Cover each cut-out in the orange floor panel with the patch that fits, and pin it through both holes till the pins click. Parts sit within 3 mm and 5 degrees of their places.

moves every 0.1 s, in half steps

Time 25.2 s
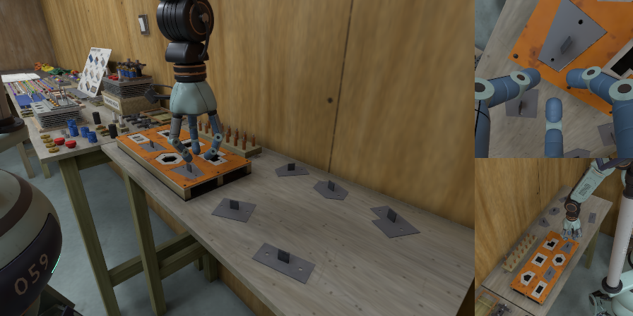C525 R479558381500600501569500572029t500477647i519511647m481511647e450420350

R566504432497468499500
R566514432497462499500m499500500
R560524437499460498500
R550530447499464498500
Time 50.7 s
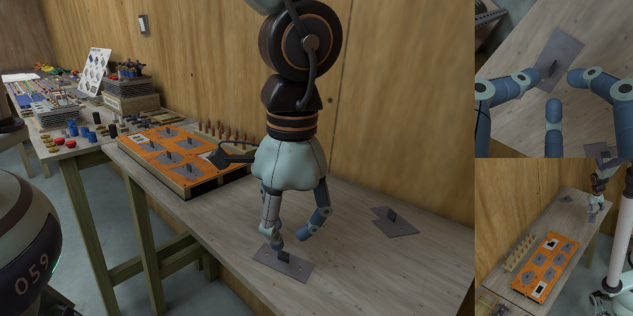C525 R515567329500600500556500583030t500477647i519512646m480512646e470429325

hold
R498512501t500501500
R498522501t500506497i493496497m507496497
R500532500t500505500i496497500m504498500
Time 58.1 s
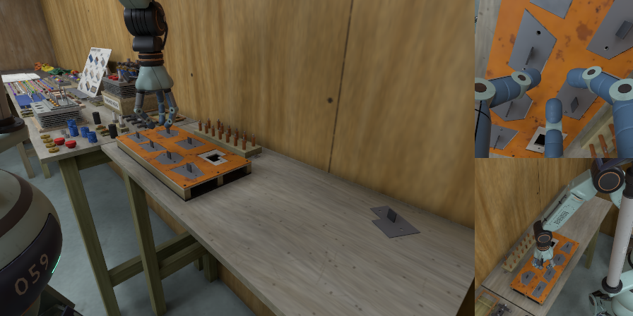C525 R449556429500600500583500556029t500477647i520512647m481511646e435427375

R591494442499508498500
R591496440499508498500
R591498442500508500500
R591500442500510500500
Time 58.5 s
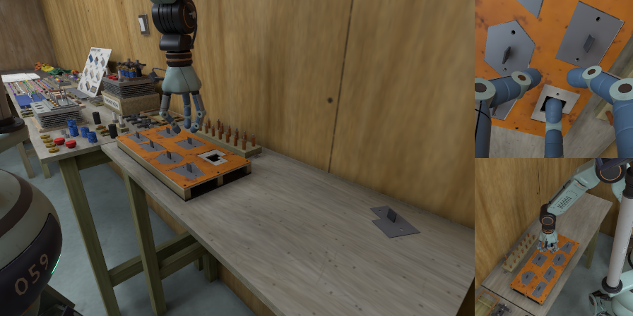C525 R466556418499600501586500551029t500477647i520511647m481511646e444426367

R591500442499510498500
R591500442497508499500
R591500442497508499500
R591502442499508498500
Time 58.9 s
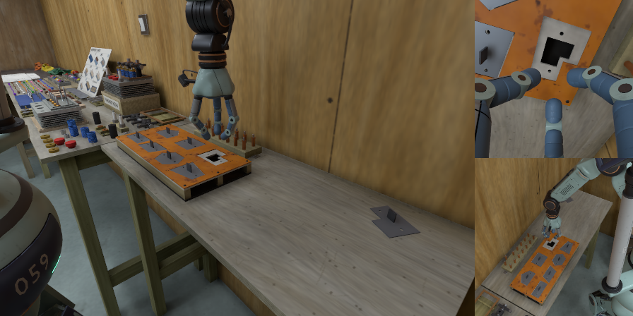C525 R489556404499600500590500545029t500477647i520511647m481511646e453427360

R591502440499508498500
R591502442499508498500
R591504442499508498500
R590506443499510498500
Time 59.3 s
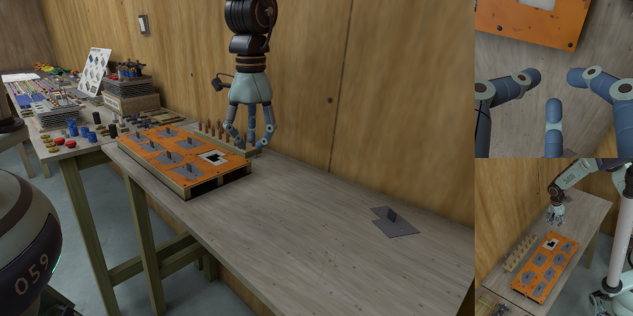C525 R508556391500600501592500539029t500477647i520511647m481511646e461430354

R590506443499510498500
R590506443497508499500
R591506442498508501500
R591508442500508500500
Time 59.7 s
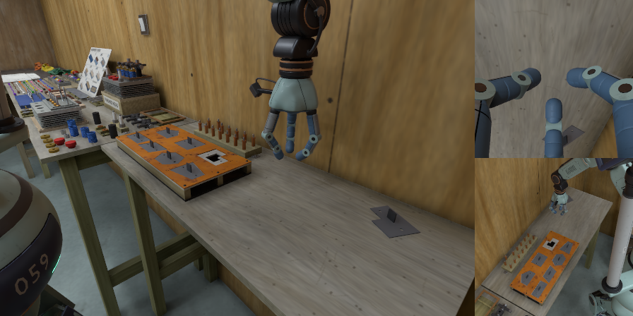C525 R526558380499600500594501534029t500477647i520511647m481511646e470436348

R591508440499508498500
R589510441499508498500
R590512443499508498500
R590514445499510498500
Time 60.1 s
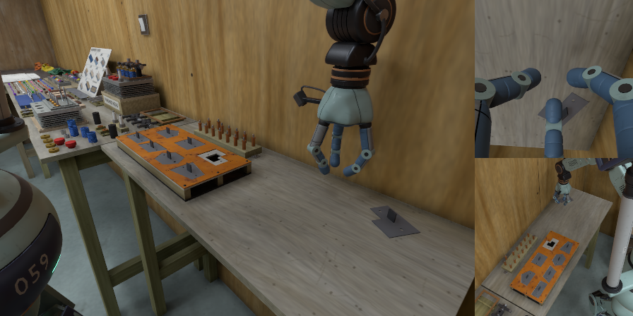C525 R548560365499600500596501527029t500477647i520511647m481511646e480445343

R590514443499510498500
R584518445499508498500
R576522452499506498500
R556524466
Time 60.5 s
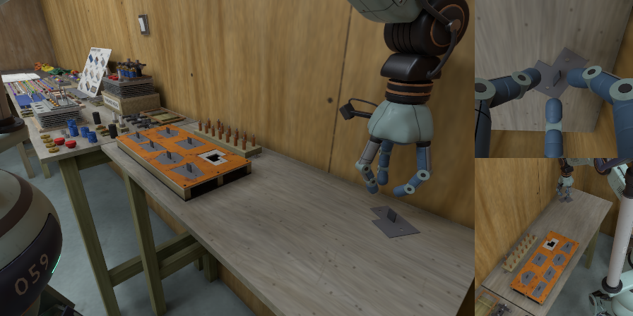C525 R565564354499600500598501521029t500477647i520511647m481511646e490459338

R533522479499502498500
R514514492
hold
R500500500
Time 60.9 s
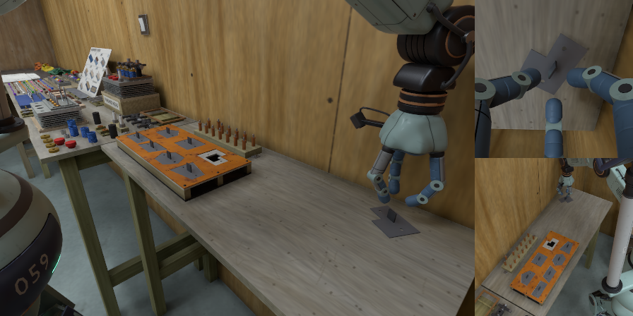C525 R568567352500600500598500521029t500477647i520511647m481511646e492465336

hold
R500502500t500501500i499500500
R500510500500502500500t500505498i494496497m505497498
R502520499t500505500i496498500m503498501
R502530499
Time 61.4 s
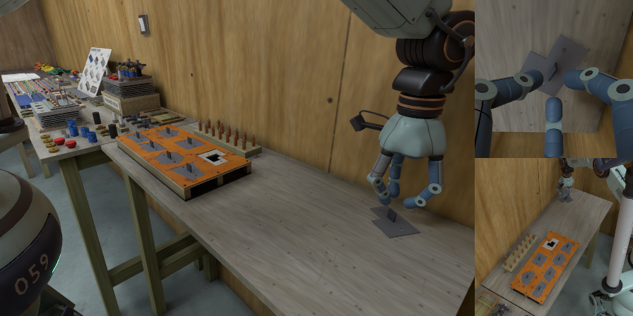C525 R568569352500600500598500520022t500481646i516509645m483510645e493466336

R500536500t500503499i496498499m504498499
R500532500t500514493i482490490m518490490
R500522500t500504500i497498500m504497500
R500510500i500500502m500500502
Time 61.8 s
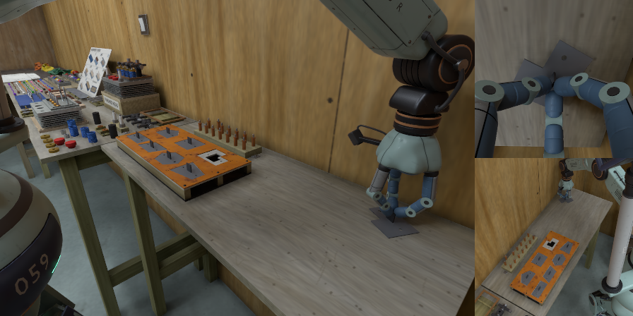C525 R568575352500600500598500520002t500489643i507504642m493504642e494470337

R500504500t500492504i504502505m497502505
Ri500500502m496502502
Ri497498501
Rt500499500i496497500
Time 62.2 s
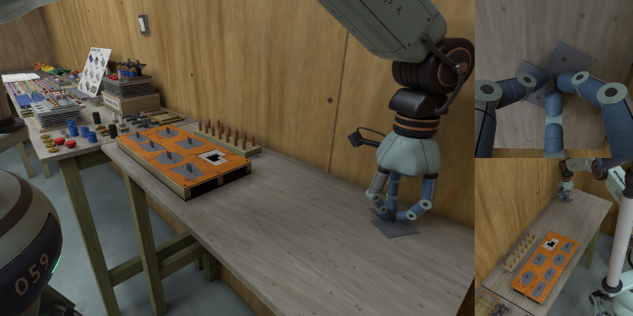C525 R568576352500600500598500520013t500482647i510506647m488507647e494470337

Ri496497500
Ri495497500
Rt500507497i492495495m509495496
Rt500520490i479488483m523487484
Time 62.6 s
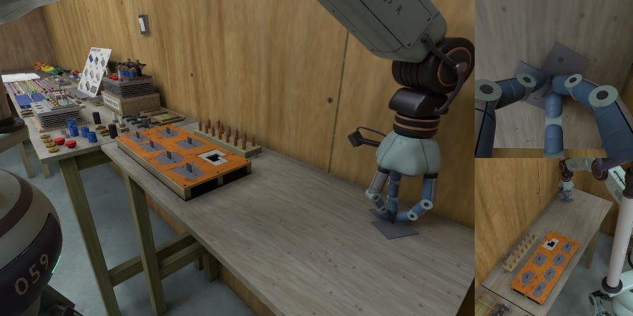C525 R568576352500600500598500520008t500483646i505502646m488507646e494470337

Rt500505500i499500500m504498500
Rt500496501i503503502m501500502
R500494500i503502502
R496486501t500497501m504498501
